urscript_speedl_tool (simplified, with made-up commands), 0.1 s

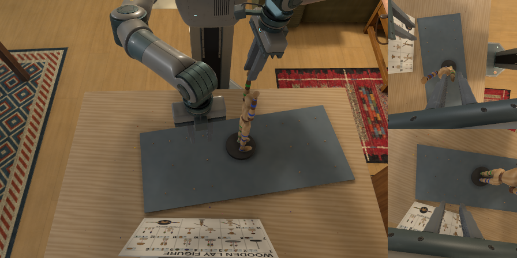R -22 752 383, 0 100 0, 99 0 13, 36. L 126 654 541, -18 98 -3, -18 -1 98, 26. Base. Camera 1089, -5 88 48, 100 6 0

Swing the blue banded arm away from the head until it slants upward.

right: speedl(in_tool([0.000, 0.000, 0.000, 0.00, 0.00, 0.00]), a=5)
right: rq_move(183)
left: speedl(in_tool([-0.034, 0.007, -0.008, 0.11, -0.07, -0.59]), a=5)
left: rq_move(202)
set_base([0.000, 0.000, 0.00])
